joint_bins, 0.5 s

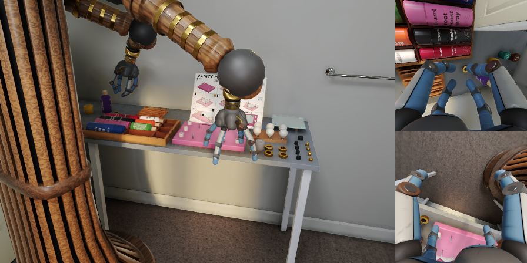R joints 98 66 -122 120 53 -77 -57, 410 -458 95, 0 0 -100, 0 100 0, 195, tips 0 -110 179, 109 0 179, 0 109 179, -109 0 179. L joints -59 70 109 108 -83 -69 -74, 559 295 173, -13 32 -94, -89 38 25, 43, tips 0 31 179, 31 0 179, 0 -31 179, -31 0 179. Torso joints 499. Base. Camera -580 -943 653, 77 50 -40, 55 -84 2

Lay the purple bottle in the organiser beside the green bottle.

128 128 128 128 128 128 128 255 128 128 128 128 128 128 128 128 128 128 128 128 200 136 117 120 157 110 56 56 128 128 128 128 128 128 128 128 128 128 128 128 128 128 128 128
